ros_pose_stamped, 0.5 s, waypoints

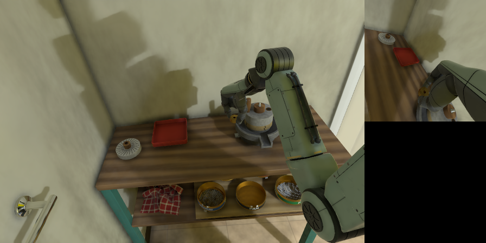R 476 -268 162, 0 0 -100, 93 -37 0, 13, tips 19 34 148, 21 77 150, 8 54 76, -13 52 68. Base. Camera 190 276 647, 55 -56 -62, -78 -61 -14
pose: {position: {x: 0.4763, y: -0.2681, z: 0.1623}, orientation: {x: -0.827, y: -0.562, z: 0.002, w: 0.001}}
gripper: {position: 0.0125}
thumb: {thumb_x: 0.0189, thumb_y: 0.0340, thumb_z: 0.1482}
index: {index_x: 0.0207, index_y: 0.0775, index_z: 0.1497}
middle: {middle_x: 0.0085, middle_y: 0.0538, middle_z: 0.0760}
ring: {ring_x: -0.0134, ring_y: 0.0521, ring_z: 0.0676}
base: {forward: 0.0000, left: 0.0000, turn_left: 0.000}

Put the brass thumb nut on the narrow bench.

pose: {position: {x: 0.4847, y: -0.2387, z: 0.0517}, orientation: {x: -0.861, y: -0.508, z: -0.002, w: 0.002}}
gripper: {position: 0.0000}
thumb: {thumb_x: 0.0217, thumb_y: 0.0515, thumb_z: 0.1433}
index: {index_x: 0.0232, index_y: 0.0610, index_z: 0.1446}
middle: {middle_x: 0.0084, middle_y: 0.0533, middle_z: 0.0767}
base: {forward: 0.0001, left: 0.0000, turn_left: 0.000}
